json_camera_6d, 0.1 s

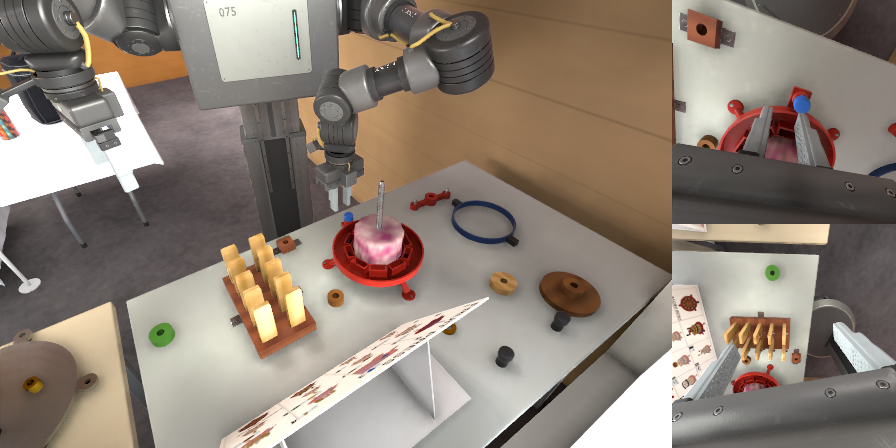R -354 -88 557, 3 76 65, -73 -43 54, 110. L 11 -54 892, 2 75 66, 80 -41 44, 28. Base. Camera 669, -3 -76 -65
{"right": {"position": [-0.354, -0.088, 0.557], "rotation": [-0.688, 0.490, -0.536, -0.726, -0.432, 0.536], "gripper": 0.110}, "left": {"position": [0.011, -0.054, 0.892], "rotation": [-0.597, -0.524, 0.607, 0.802, -0.409, 0.436], "gripper": 0.028}, "base": [0.000, 0.000, 0.000]}

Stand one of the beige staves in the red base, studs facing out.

{"right": {"position": [-0.354, -0.086, 0.557], "rotation": [-0.687, 0.491, -0.535, -0.726, -0.433, 0.535], "gripper": 0.110}, "left": {"position": [-0.035, -0.042, 0.848], "rotation": [-0.816, -0.410, 0.408, 0.578, -0.548, 0.605], "gripper": 0.028}, "base": [0.000, 0.000, 0.000]}
